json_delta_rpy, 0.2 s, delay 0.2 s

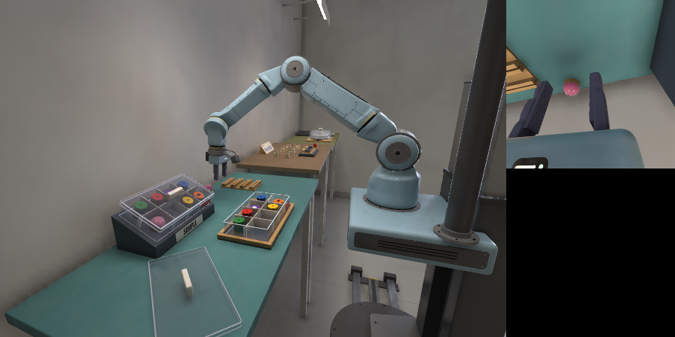R 666 78 96, 7 3 -100, 4 100 3, 49. Camera 193 870 375, 36 -89 -27, -93 -37 -3

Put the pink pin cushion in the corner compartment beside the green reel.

{"arm": {"position": {"x": 26.1, "y": -15.4, "z": -13.4}, "rotation": {"roll": -0.7, "pitch": -1.0, "yaw": 6.9}}}
